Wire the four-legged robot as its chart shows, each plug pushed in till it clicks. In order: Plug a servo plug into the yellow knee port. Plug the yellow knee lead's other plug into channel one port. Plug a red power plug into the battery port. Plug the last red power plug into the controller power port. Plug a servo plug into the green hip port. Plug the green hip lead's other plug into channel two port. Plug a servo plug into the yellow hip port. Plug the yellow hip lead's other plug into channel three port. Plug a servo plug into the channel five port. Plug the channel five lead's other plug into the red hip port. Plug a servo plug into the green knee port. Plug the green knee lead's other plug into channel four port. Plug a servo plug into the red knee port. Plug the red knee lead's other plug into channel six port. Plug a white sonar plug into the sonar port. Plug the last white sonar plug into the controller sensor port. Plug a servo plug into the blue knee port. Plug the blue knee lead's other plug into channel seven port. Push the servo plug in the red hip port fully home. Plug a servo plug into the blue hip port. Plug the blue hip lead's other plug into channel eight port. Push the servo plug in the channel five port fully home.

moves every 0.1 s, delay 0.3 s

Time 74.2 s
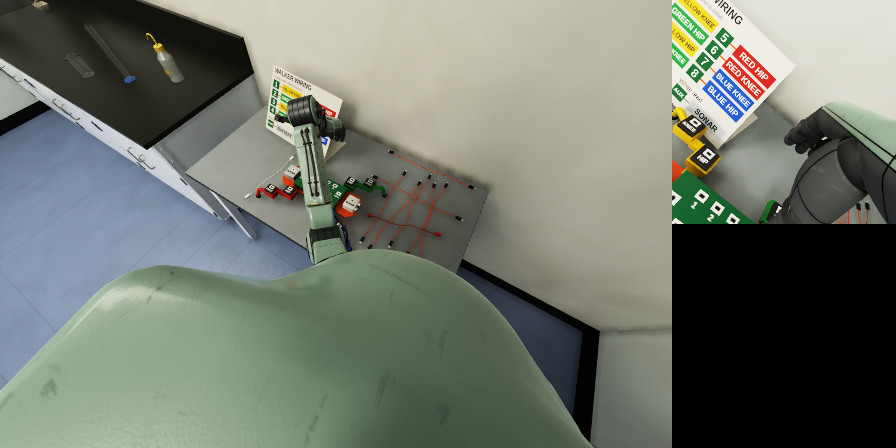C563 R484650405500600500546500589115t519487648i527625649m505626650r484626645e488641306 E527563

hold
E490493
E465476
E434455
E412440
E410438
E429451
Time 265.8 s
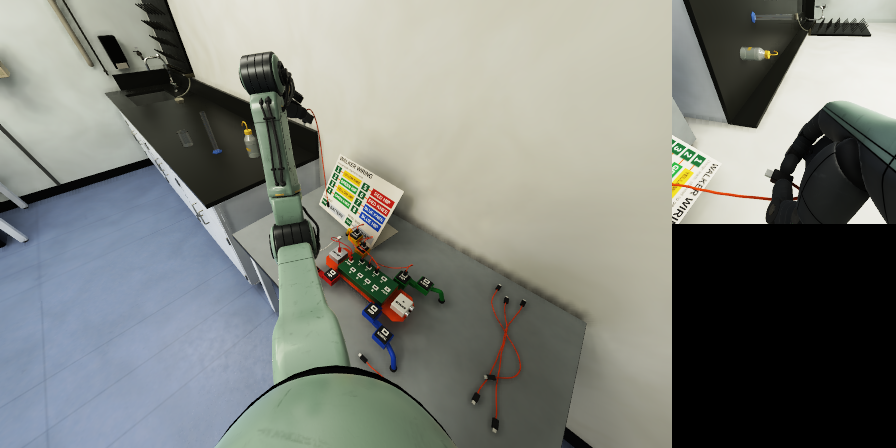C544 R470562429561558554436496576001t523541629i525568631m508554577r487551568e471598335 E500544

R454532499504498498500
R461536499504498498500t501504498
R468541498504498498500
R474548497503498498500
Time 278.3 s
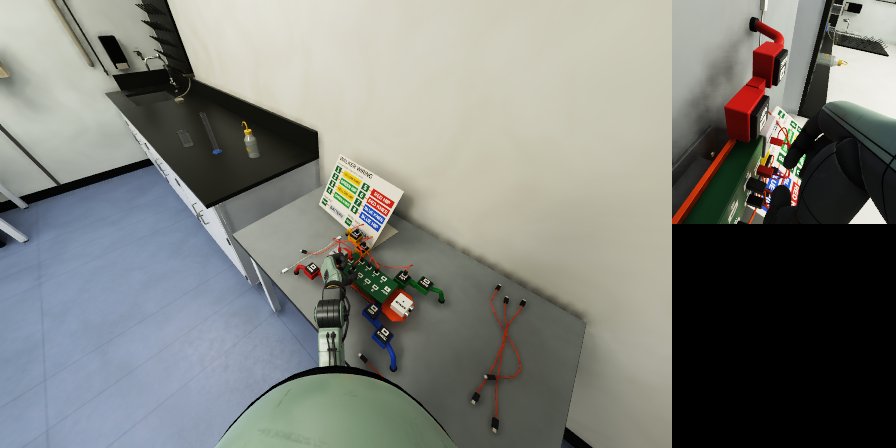C544 R506669369565546561433495574012t522534629i523578631m508553589r487548580e495669232 E500544

R477485527493507528500
R477489527492507527500
R478493526492508527500
R478498526492509527500
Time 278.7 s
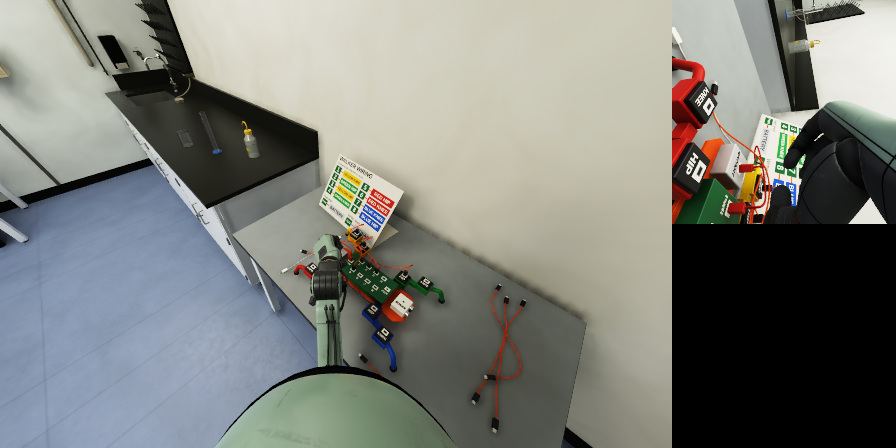C544 R497658377546572551447477581012t522534629i523578631m508553589r487548580e494669250 E500544

R479504525492509526500
R481512523491509526500
R483520521490510526500
R484526519490511525500
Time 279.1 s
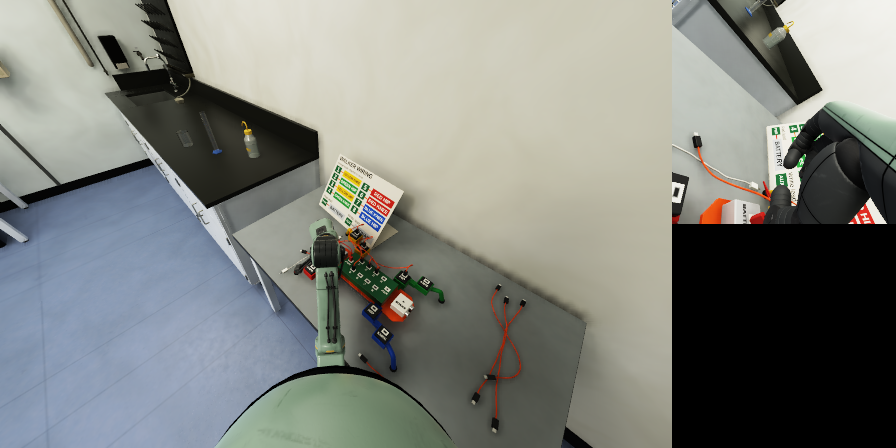C544 R485657388518591537470470590012t522534629i523578631m508553589r487548580e493665271 E500544

R486531517490511524500
R488535516489511524500
R488540515488511523500
R487544515488511522500
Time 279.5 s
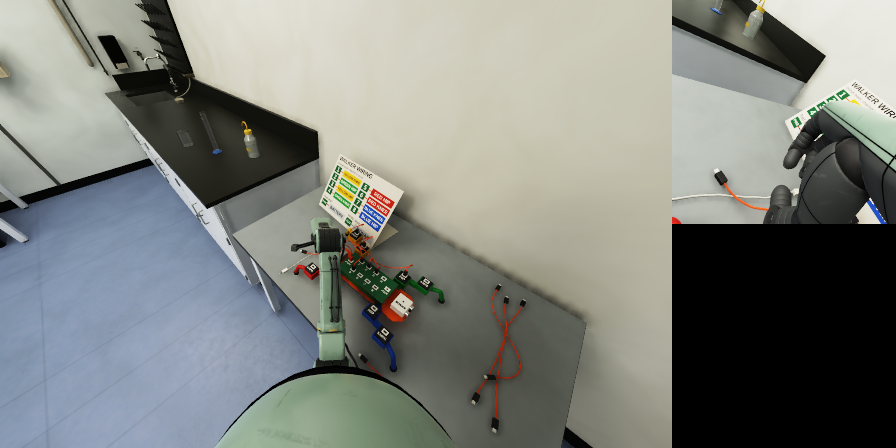C544 R476667397486597521495478597012t522534629i523578631m508553589r487548580e493662280 E500544

R488542514491509518500
R490536511495506510500
R493526508498503504500
R497512503
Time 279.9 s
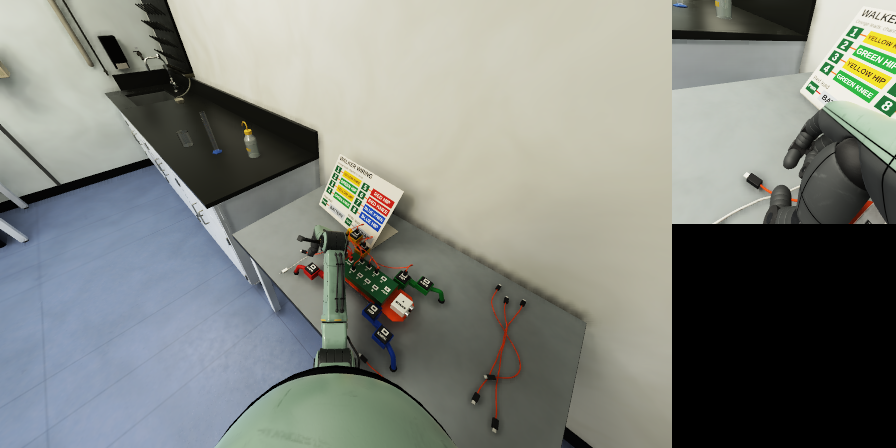C544 R469684403456589508516499599012t522534629i523578631m508553589r487548580e494660285 E500544

R500503500
hold
hold
R495504504
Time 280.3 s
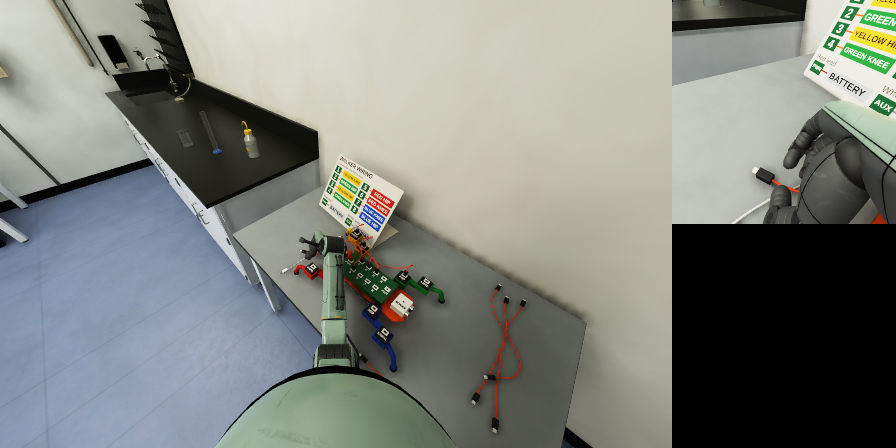C544 R466693406450586507519503598012t522534629i523578631m508553589r487548580e494659287 E500544

R490508509
R487511511
R488513510
R493513507
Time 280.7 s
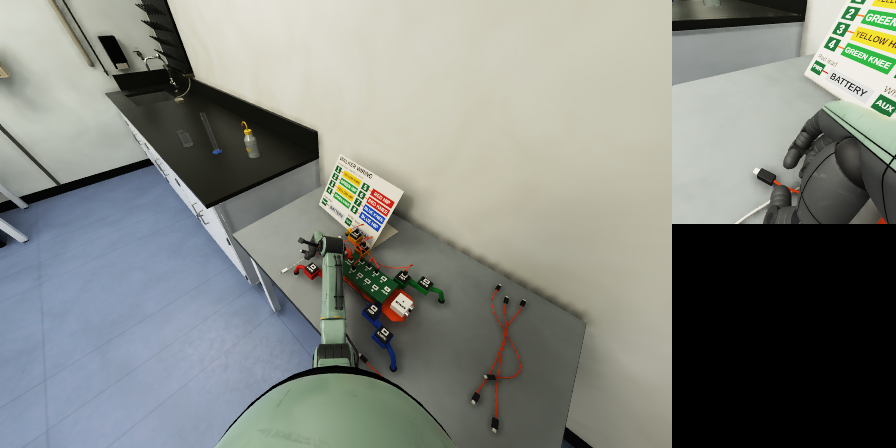C544 R465694407450586507519503598012t522534629i523578631m508553589r487548580e493658287 E500544

R497513503501501500500
R499511500
R500508499
R500504500
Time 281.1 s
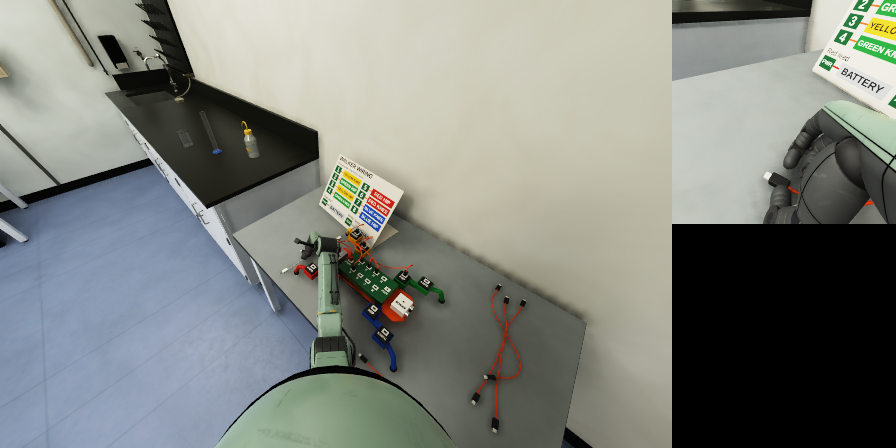C544 R461700411450587507519503598012t522534629i523578631m508553589r487548580e492656290 E500544

hold
hold
Rt500504500i500497500
Rt500505500i500495500
hold
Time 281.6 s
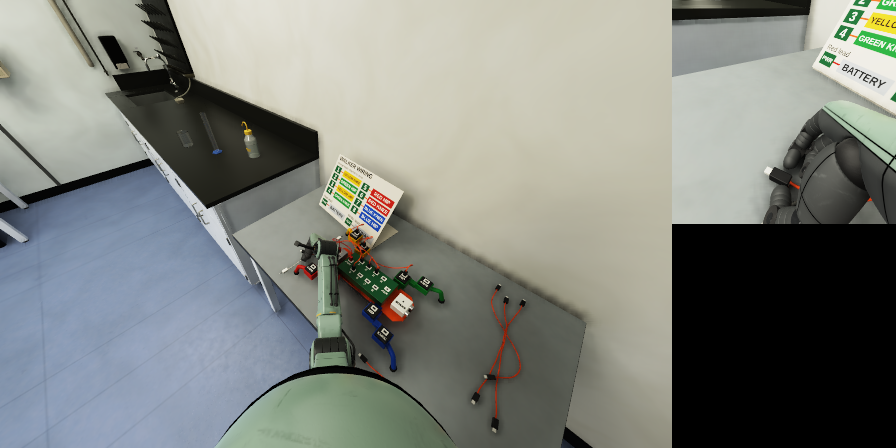C544 R461702411450586508520502598012t522534629i523578631m508553589r487548580e492657290 E500544

Ri501495500
Ri501495500
Rt500501500i501495500
Rt499502500i500495500
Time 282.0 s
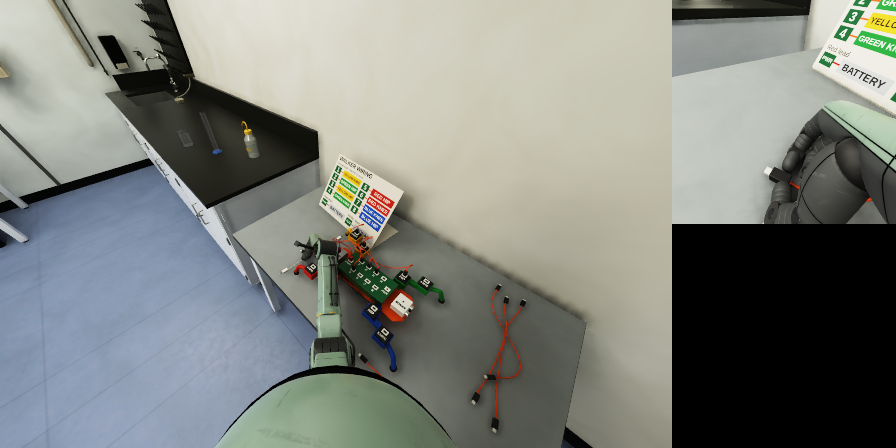C544 R461702411450586508520502598005t522538629i524573631m508553589r487548580e492657290 E500544

Rt500501499i500497499
Rt500506497i501493496m500500497r500501497
Rt501510495i502490494m500500496r500500496
Rt501511496i502490495
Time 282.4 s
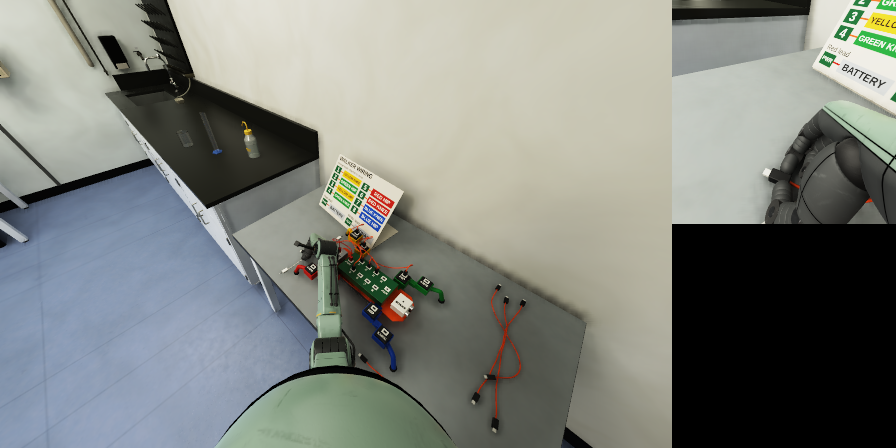C544 R461702411450586508520502598002t522539629i524569631m508553589r487548580e492657290 E500544

Rt501509497i502491496m500500496r500500497
Ri502490495m500500496r500500497
R501495500m500500496r500500497
R503487499i501490495m500500496r500501497
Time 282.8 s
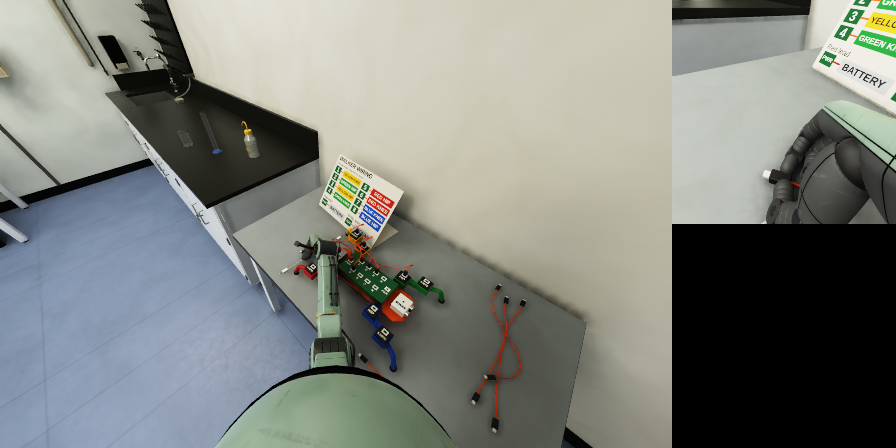C544 R461702411450586508520502598001t522541628i525568630m508553585r487548576e492657290 E500544

R508473499502498496500t501507497i501492496m500500496r500501497
R512462498504495492500t501505498i501494497r500501497
R515455498508491486500m500501497r500501497
R517452497511488480500t501506498i501493497
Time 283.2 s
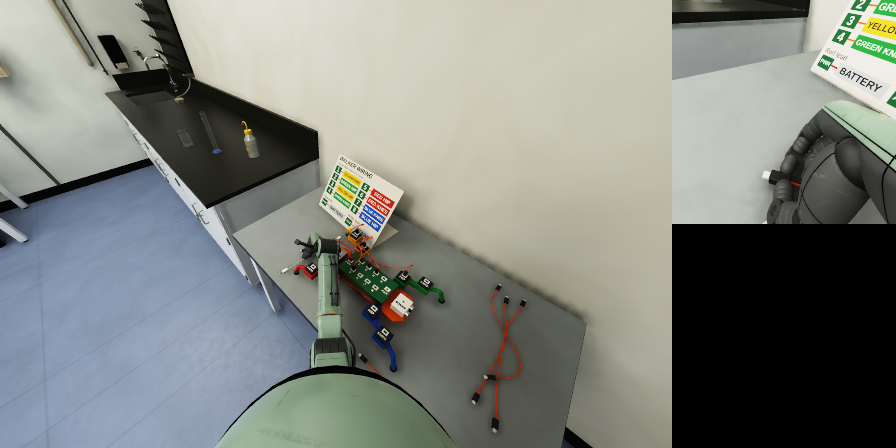C544 R462699411451587508520502598001t522541628i524568631m508553580r487549572e492657290 E500544

R516453496512487478500t501507497i501492496m500501498r500501498
R515456496512487477500t502508497r500502499
R514459495511487475500i502491495
R513461493511487475500
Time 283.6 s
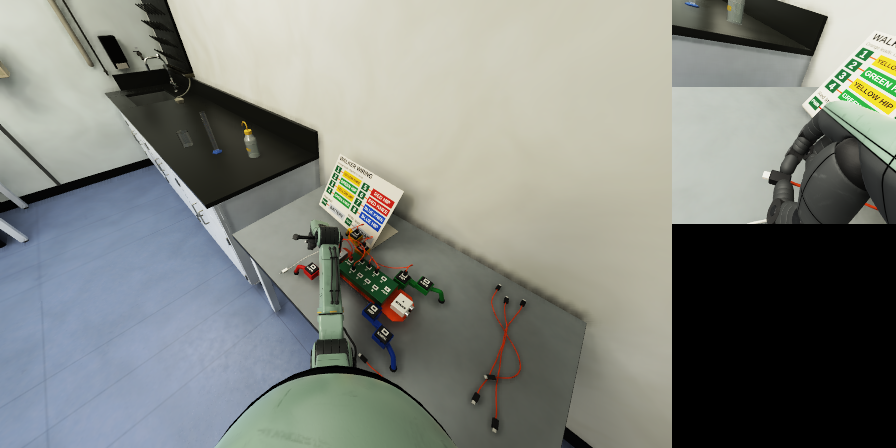C544 R470679410472595515504485599001t522541628i524568631m508554576r487550569e492657289 E500544

R514466488511488475500t501508497
R515471483511489474500
R514478477510489474500
R514486471509490474500
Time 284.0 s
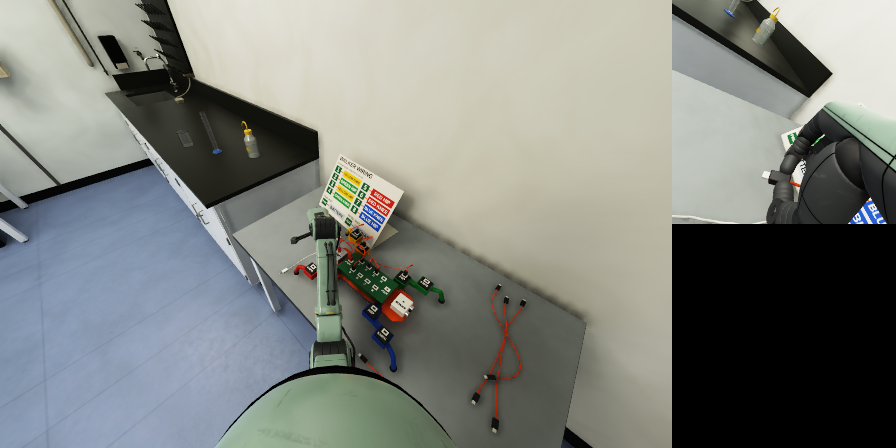C544 R477662407503595530477472593001t522541628i525567631m508554576r487552568e492657289 E500544

R513495467509491474500
R512503464509492473500
R511510462509493473500
R510515460508493474500
